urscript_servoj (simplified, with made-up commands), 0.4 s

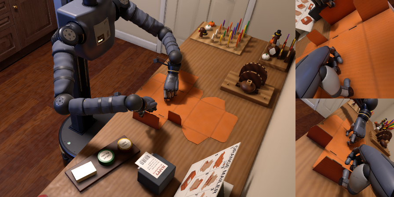R joints 49 48 -42 89 102 -81 -62, 519 -211 66, 1 14 -99, 1 99 14, 5, tips 17 35 99, 18 67 108, 6 44 74, -10 40 66, -22 39 60. L joints 53 28 -61 94 68 -64 -17, 525 16 -1, 2 -1 -100, -33 94 -2, 27, tips 16 -18 106, 16 -77 107, 6 -44 75, -10 -40 66, -21 -39 60. Torso joints 679. Base. Camera 999 -1115 1118, -34 65 -68, 86 51 6
right: servoj([0.8608, 0.8374, -0.7342, 1.5510, 1.7888, -1.4182, -1.0757])
right: rq_move(242)
right: set_thumb([0.017, 0.035, 0.099])
right: set_index([0.018, 0.067, 0.108])
right: set_middle([0.006, 0.044, 0.074])
right: set_ring([-0.010, 0.040, 0.066])
right: set_little([-0.022, 0.039, 0.060])
left: servoj([0.9208, 0.4850, -1.0651, 1.6470, 1.1856, -1.1121, -0.2993])
left: rq_move(184)
left: set_thumb([0.016, -0.018, 0.106])
left: set_index([0.016, -0.077, 0.107])
left: set_middle([0.006, -0.044, 0.075])
left: set_ring([-0.010, -0.040, 0.066])
left: set_little([-0.021, -0.039, 0.060])
set_torso([0.679])
set_base([0.000, 0.000, 0.0000])

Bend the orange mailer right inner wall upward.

right: servoj([0.8521, 0.8235, -0.7430, 1.5360, 1.7817, -1.4094, -1.0840])
right: rq_move(221)
right: set_thumb([0.017, 0.027, 0.108])
right: set_index([0.017, 0.067, 0.108])
right: set_little([-0.021, 0.039, 0.060])
left: servoj([0.9100, 0.4783, -1.0779, 1.6252, 1.1778, -1.1095, -0.3049])
left: rq_move(177)
left: set_thumb([0.019, -0.018, 0.108])
left: set_index([0.015, -0.079, 0.111])
left: set_little([-0.021, -0.040, 0.059])
set_torso([0.678])
set_base([0.000, 0.000, -0.0004])
